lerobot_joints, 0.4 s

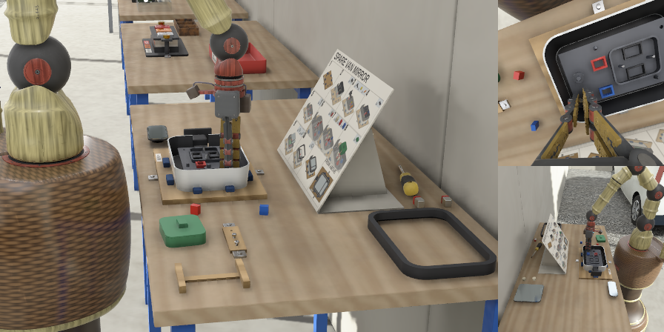R joints 22 -2 39 114 0 29 17, 400 -148 59, 0 0 -100, 62 79 0, 8. Torso joints 229. Base. Camera -467 -1617 658, 50 80 -33, 85 -53 1
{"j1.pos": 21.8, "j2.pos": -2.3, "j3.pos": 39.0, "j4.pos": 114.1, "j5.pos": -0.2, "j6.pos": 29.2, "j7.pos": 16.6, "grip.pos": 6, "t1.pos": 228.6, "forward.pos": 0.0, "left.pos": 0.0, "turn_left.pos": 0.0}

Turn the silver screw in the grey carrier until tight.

{"j1.pos": 21.2, "j2.pos": -1.7, "j3.pos": 38.9, "j4.pos": 113.3, "j5.pos": -0.1, "j6.pos": 29.6, "j7.pos": 70.8, "grip.pos": 4, "t1.pos": 228.6, "forward.pos": 0.2, "left.pos": 0.1, "turn_left.pos": 0.0}
